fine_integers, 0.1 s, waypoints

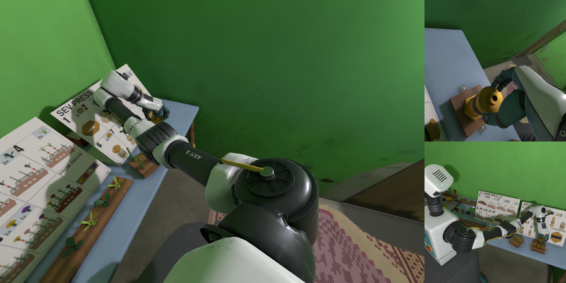R 584 -394 130, 1 -1 -100, -59 -81 0, 52, tips 15 11 125, 24 79 126, 6 78 125, -10 43 56, -22 42 51. Base. Head -56 47. Camera 77 -52 624, 32 -57 -75, -83 -56 7
58414,-39419,12992,29832,-9707,136,5190,1520,1149,12463,2360,7878,12553,600,7800,12519,-1042,4319,5562,-2210,4220,5078,0,0,0,-9793,8210

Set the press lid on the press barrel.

58382,-39431,12864,29893,-9672,-9,3747,1632,1847,12464,2360,7578,12553,600,7498,12519,-1064,4349,5550,-2167,4218,5069,-1,1,-4,-9788,8209
